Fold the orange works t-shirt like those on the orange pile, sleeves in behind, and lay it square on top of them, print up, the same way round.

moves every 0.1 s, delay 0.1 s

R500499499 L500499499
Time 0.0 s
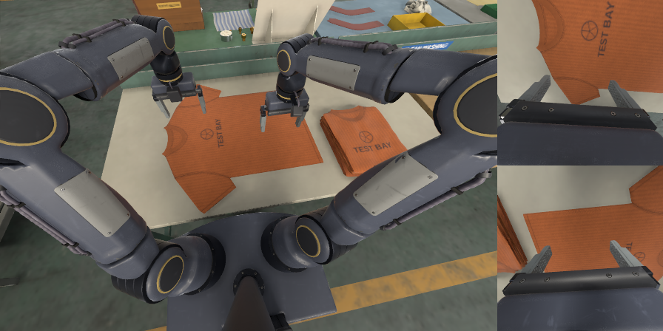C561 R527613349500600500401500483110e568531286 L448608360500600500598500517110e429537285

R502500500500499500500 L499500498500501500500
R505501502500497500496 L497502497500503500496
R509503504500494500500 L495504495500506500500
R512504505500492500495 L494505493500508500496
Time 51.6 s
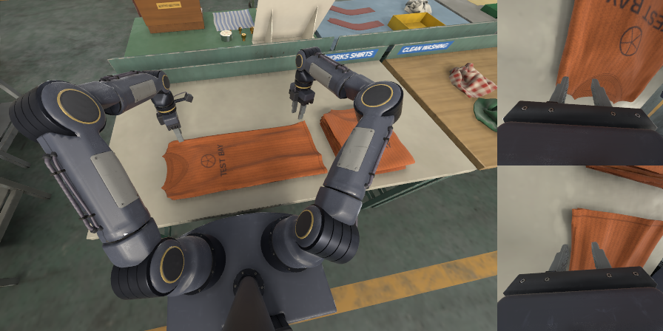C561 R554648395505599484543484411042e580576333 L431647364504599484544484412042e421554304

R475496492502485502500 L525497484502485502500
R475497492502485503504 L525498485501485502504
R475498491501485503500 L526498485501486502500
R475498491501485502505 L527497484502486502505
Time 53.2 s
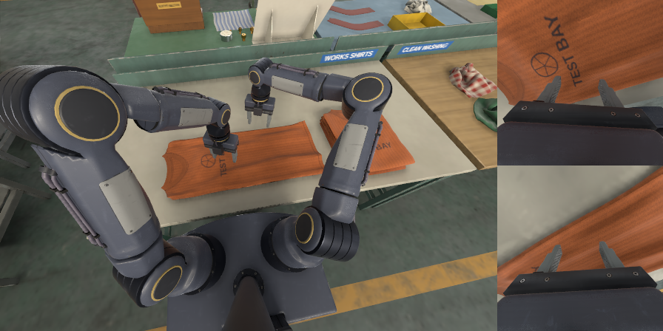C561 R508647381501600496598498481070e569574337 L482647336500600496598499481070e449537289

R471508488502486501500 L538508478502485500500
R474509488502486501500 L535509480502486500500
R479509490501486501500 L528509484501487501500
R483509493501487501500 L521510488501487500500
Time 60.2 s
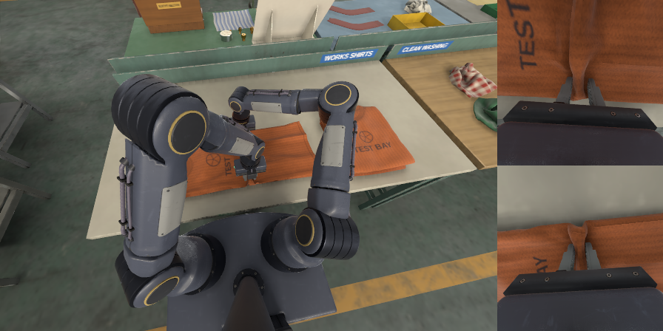C561 R493666376500600501599500516019e560584343 L502666326500600500599500517021e472543292

hold
R500499499 L500500499
hold
hold
L499500499
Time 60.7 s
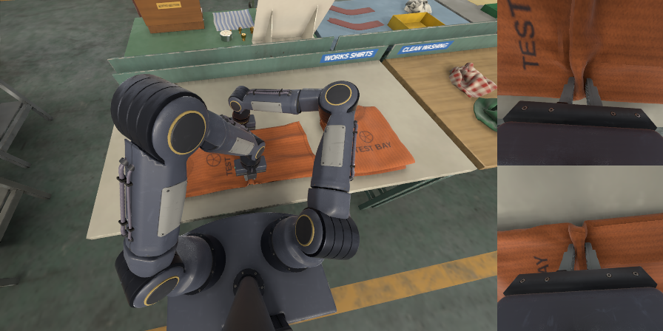C561 R493665376500600501599500516019e561584343 L502665326500600500599500517021e472543291

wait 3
R499501499
L500501499
R499502499 L500502499
hold
R499502499500500500491 L500502499500500500490
R499502499500500500491 L500502499500500500490
R500502499500500500491 L500502499500500500490
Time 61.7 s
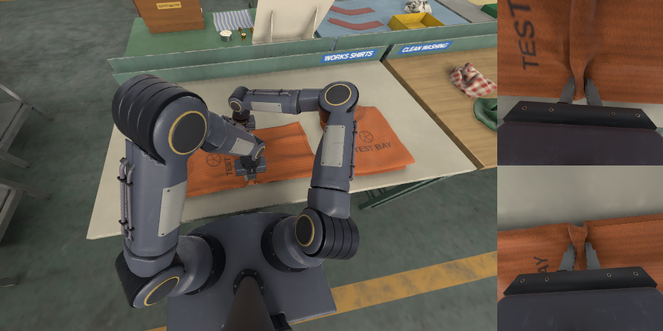C561 R493666376500600501599500516019e560584343 L502666326500600500599500517021e472543292

hold
L499502499500500500494
hold
R499503499500500500494 L500502499500500500494
R499502499500500500494
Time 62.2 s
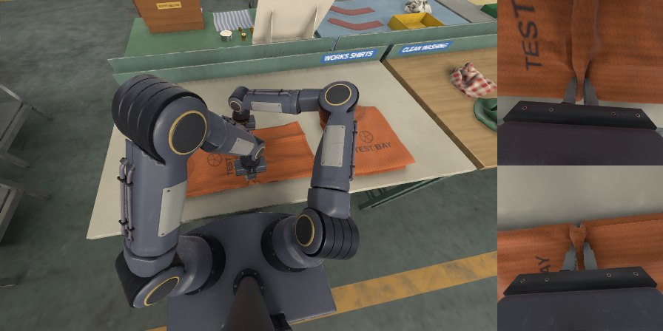C561 R493666376500600501599500516012e560584343 L502666326500600500599500517012e472543292

R500502499500500500494 L500502499500500500495
L499502499500500500495
hold
hold
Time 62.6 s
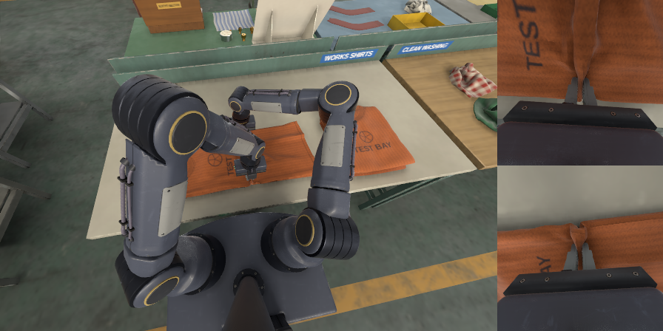C561 R493666376500600501599500516007e560584343 L502666326500600500599500517009e472543292

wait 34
R499500500 L500499499
R499497500499499500500 L500495498
R499493500 L500492498
R500490499 L499490499
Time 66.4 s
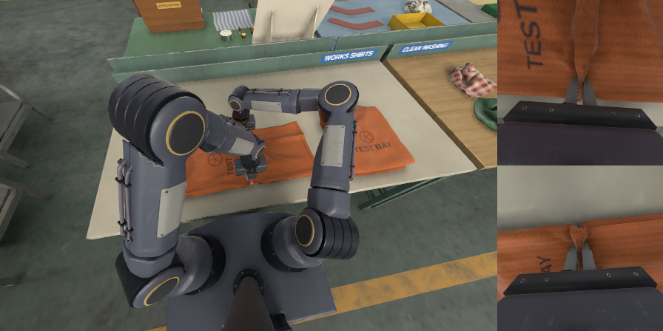C561 R493664376500600500599500517007e560583343 L502664326500600500599500517009e471542290

R500487499 L499488499
R499485499 L500486499
R499483499 L500484499
R500482499 L500482499
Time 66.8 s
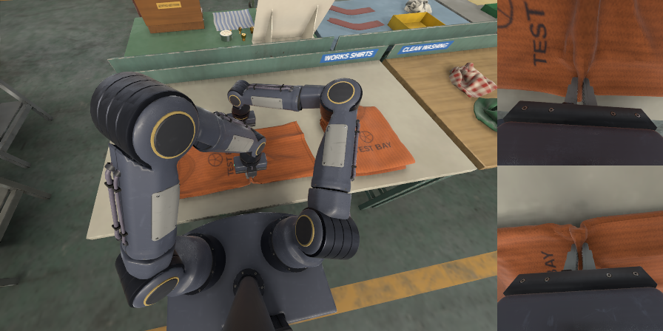C561 R493658376500600500599500517007e561580342 L502658326500600500599500517009e469539287

R500480499 L500480499
R499478499 L500479499
R500476499 L499477499
R500474499 L499475499
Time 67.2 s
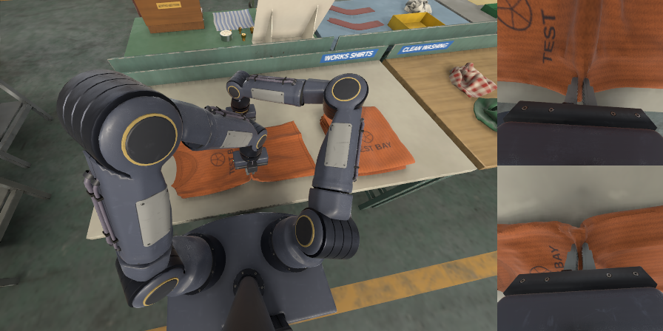C561 R493649376500600500599500517007e561575340 L502649326500600500599500517009e465536283

R499474499e499493497 L500474499
R499474499e499493497 L500474499
R500474499e498491496 L500473499
R500474499e498491496 L500474499
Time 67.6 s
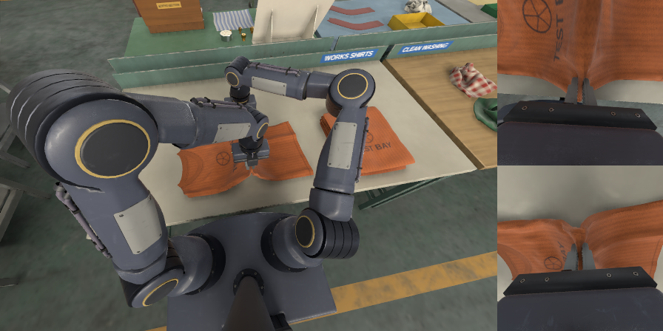C561 R493638376500600500599500517007e561571337 L502637326500600500599500517009e460533278

R500474499 L500475500
R499474499 L499475499
R500474499 L499474499
R500474499 L499474499
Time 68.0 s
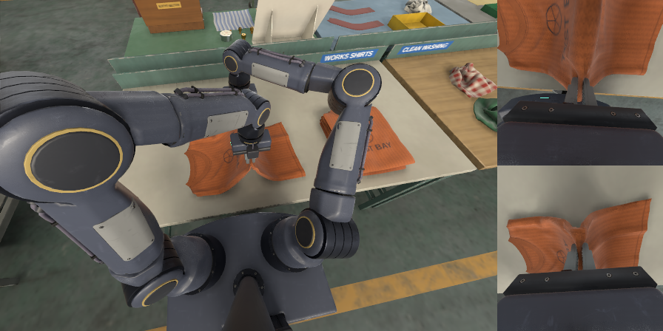C561 R493627376500600500599500517007e560567335 L502626326500600500599500517009e456531274

R500474499 L500474499
R500474499500501500500 L499474499500500501500
R500474499500502501500 L498474499500501502500
R500473499 L498474499
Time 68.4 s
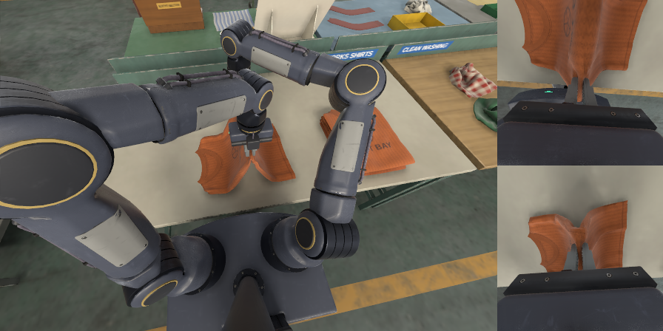C561 R493615376499600500599501516007e559563333 L501615326499600500599501516009e453529270

R500474499500501502500 L498474498500502502500
R500474499500502502500e498497498 L497475498499502502500
R501474499500503502500 L497474499499502502500
R501475499499503502500 L497475499500502502500
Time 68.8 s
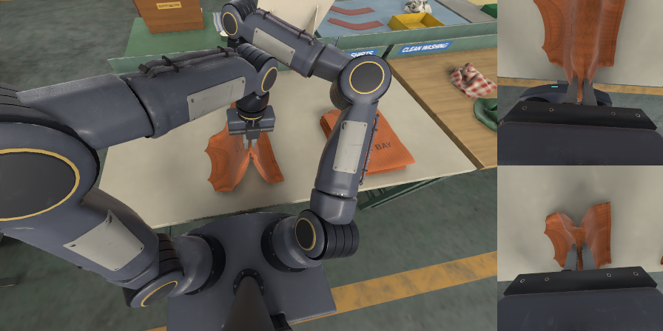C561 R493604376496600500599504513007e558560331 L500604326496600499599504513009e452529268

R502475499499503502500 L496475498500503503500
R502474499500503502500 L495475498500504503500
R502474500500504503500 L494475499500505503500
R503475500500506504500 L493475499500506504500
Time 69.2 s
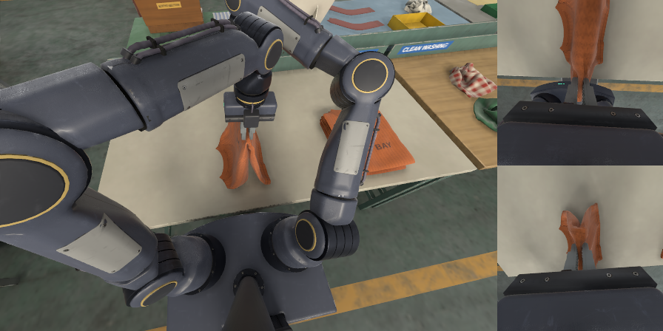C561 R494593376492600499599508508007e557557329 L498593326492600500599508507009e451528267

R504477500500507504500 L492476499499507504500
R504477499500507503500 L492477500500507504500
R503479500500507503500 L491480500500507504500
R504481500500507503500 L492482500500507503500
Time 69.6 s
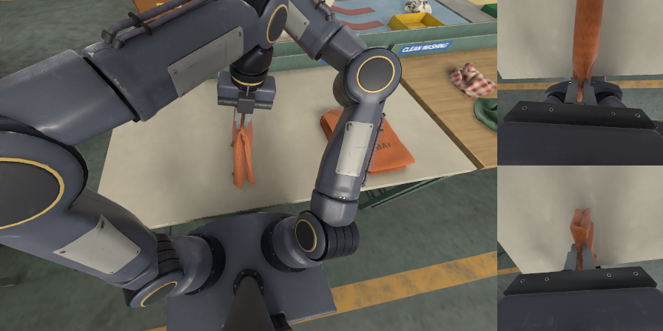C561 R496584377487599500599513497007e557554327 L495583326487599500599513497008e451528267

R504484500500507503500 L492485501500507503500
R503486500501507503500 L491486501500507503500
R503488500501507503500 L492488501500506503500
R503489500500506502500 L492490501501506503500
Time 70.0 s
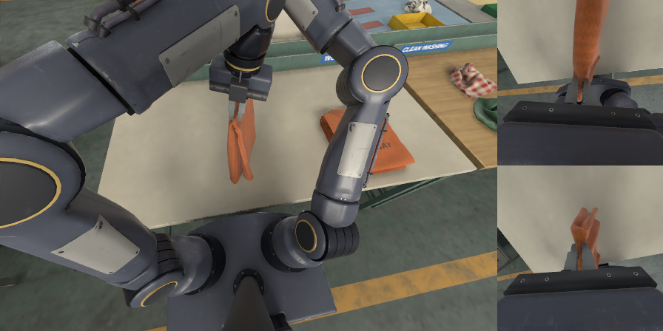C561 R498578377482598503598518487007e558553325 L491577327483599502598517488008e450528267

R503491500500505502500 L493492502501506503500
R502493500500505502500 L494492501500505502500
R502494500501504501500 L496494501500504501500
R501495500501503501500 L496496500500503501500
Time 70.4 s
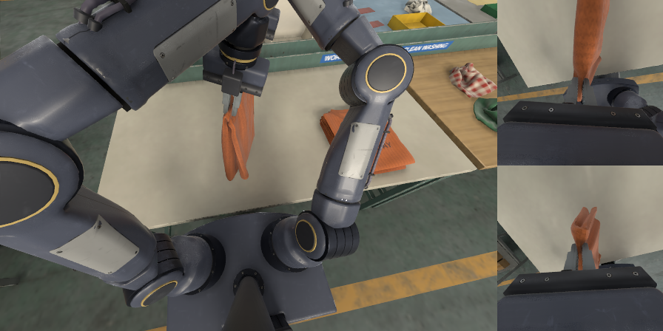C561 R499574378480598504596520480007e558552324 L489574328480598504596520480008e450528267

L497497499
L499498499
hold
hold
